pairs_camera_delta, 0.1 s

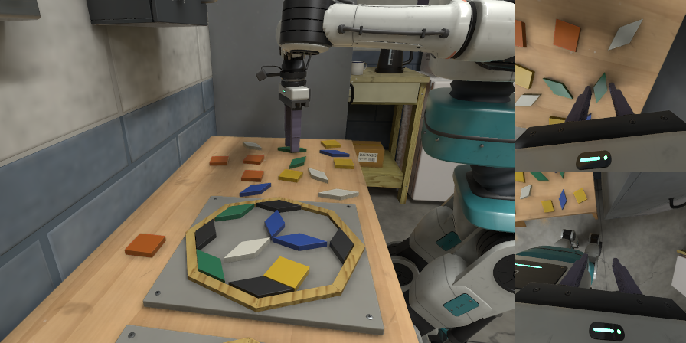R 436 -353 882, 2 92 39, 40 -37 84, 60. L 99 -76 918, 3 92 39, -20 -38 91, 44. Base. Camera 310, -2 -92 -39

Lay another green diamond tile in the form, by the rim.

L: position x=+0 y=+2 z=+1 rotation rx=-0.1 ry=+0.0 rz=+0.2 grip=-3 | base forward=+0 left=+0 turn_left=+0.0
